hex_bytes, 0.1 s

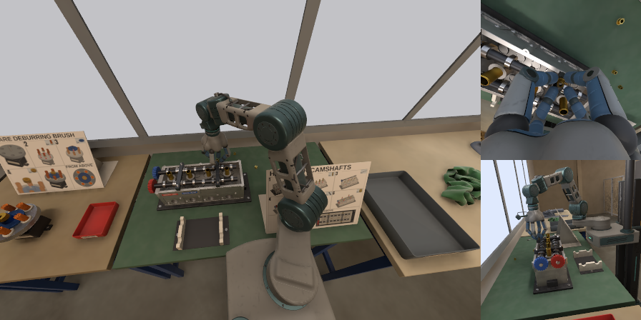R -110 566 505, 0 100 0, 99 0 -16, 22, tips 0 -21 157, 21 0 157, 0 21 157, -21 0 157. Base. Head -6 49. Camera 743, 0 75 66, 100 0 0

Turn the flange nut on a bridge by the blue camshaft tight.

80080580E8007FE564DA9800800800800800800800800800800800800800800800800800
